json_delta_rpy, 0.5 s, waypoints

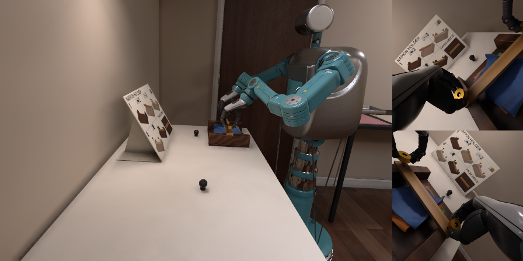R 447 -118 106, 0 0 -100, 97 26 0, 21, tips 14 30 123, 24 66 125, 6 65 125. L 446 118 106, 0 0 -100, -100 9 0, 20, tips 15 -30 124, 24 -65 125, 5 -65 125. Base. Camera 602 1276 436, 1 -95 -30, -100 -2 4

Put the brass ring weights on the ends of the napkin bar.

{"right": {"position": {"x": -0.3, "y": -0.3, "z": -2.1}, "rotation": {"roll": -0.1, "pitch": -0.4, "yaw": 0.0}, "grip": 0.06, "thumb": {"thumb_x": 4.0, "thumb_y": 28.0, "thumb_z": -11.0}, "index": {"index_x": -1.8, "index_y": -14.9, "index_z": -5.0}, "middle": {"middle_x": -0.5, "middle_y": -14.2, "middle_z": -5.6}}, "left": {"position": {"x": -0.3, "y": -0.3, "z": -2.3}, "grip": 0.06, "thumb": {"thumb_x": 3.7, "thumb_y": -29.6, "thumb_z": -11.8}, "index": {"index_x": -2.2, "index_y": 14.8, "index_z": -5.0}, "middle": {"middle_x": 0.1, "middle_y": 15.5, "middle_z": -6.9}}, "base": {"forward": 0.0, "left": 0.6, "turn_left": 0.0}}
